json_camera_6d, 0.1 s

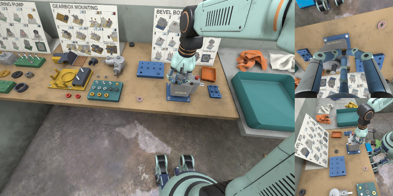R 137 -82 538, 0 53 85, -69 -61 38, 15, tips 0 -15 146, 13 8 147, -14 8 147. Camera 560, 0 -53 -85
{"arm": {"position": [0.137, -0.082, 0.538], "rotation": [-0.720, 0.589, -0.367, -0.694, -0.613, 0.378], "gripper": 0.015, "thumb": [0.000, -0.015, 0.146], "index": [0.013, 0.008, 0.147], "middle": [-0.014, 0.008, 0.147]}}

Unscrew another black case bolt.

{"arm": {"position": [0.137, -0.083, 0.538], "rotation": [-0.967, 0.214, -0.135, -0.253, -0.820, 0.513], "gripper": 0.015, "thumb": [0.000, -0.015, 0.146], "index": [0.013, 0.008, 0.147], "middle": [-0.014, 0.008, 0.147]}}
